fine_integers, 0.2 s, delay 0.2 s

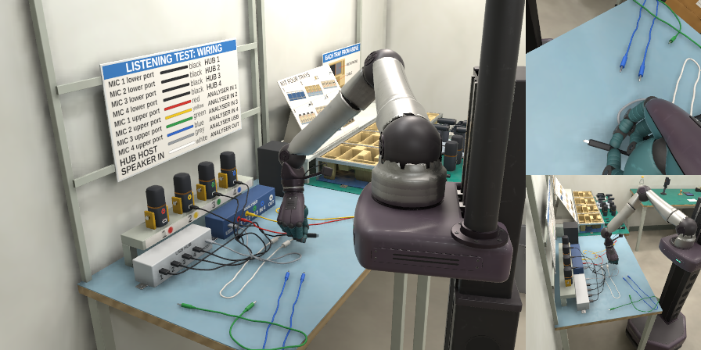R 332 -300 28, -19 -24 -95, 7 96 -26, 0, tips 17 38 105, 19 52 108, 7 44 64, -10 41 57, -22 42 51. Base. Camera 62 1009 729, 26 -90 -35, -96 -27 -4
33194,-29953,2817,-1361,-29386,3753,0,1674,3806,10510,1928,5217,10751,653,4400,6355,-1009,4149,5708,-2174,4153,5137,0,0,0

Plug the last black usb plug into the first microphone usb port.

33233,-29905,3584,-1361,-29370,3738,0,1955,5134,9734,2186,3895,9818,656,4435,6289,-1060,4190,5672,-2121,4099,5165,-3,1,0
